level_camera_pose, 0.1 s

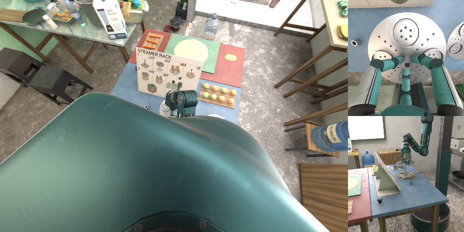R 5 632 274, 0 100 2, 68 1 -73, 17, tips 0 -16 152, 18 10 152, -12 7 152. Base. Head 37 70. Camera 793, 0 94 35, 100 0 0
R501658319500600502568501427017t500500500i500500500m500500500 B500500500 E500500

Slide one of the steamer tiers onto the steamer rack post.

R501659319500600503567502426002t500520489i475484483m524487483
